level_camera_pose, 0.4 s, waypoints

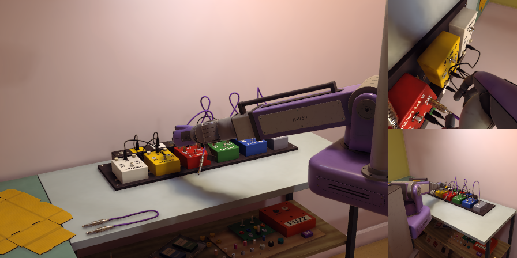R -48 688 1775, 6 39 92, -99 10 3, 10, tips 17 27 104, 17 69 105, 7 34 81, -8 30 73, -18 31 65. Base. Camera 797, -1 34 94, 100 2 0
R488672694506539592401510503010t500500500i500500500m500500500r500500500l500500500 B500500500

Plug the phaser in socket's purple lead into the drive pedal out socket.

R495671690498561579401509490010i500499500m499503505r500501504l500502504
